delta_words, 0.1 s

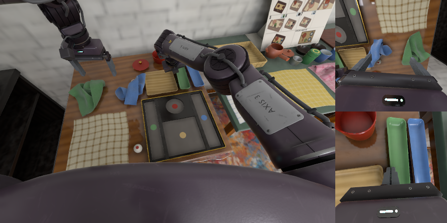R 50 557 595, 19 88 43, 95 -27 14, 2. L -265 367 383, 0 100 0, -100 0 0, 110. Base. Head 0 60. Camera 1279, 0 87 50, 100 0 0

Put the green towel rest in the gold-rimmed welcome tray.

R right 1 near 1 tipaway 0 close 2 L right 0 tipaway 0
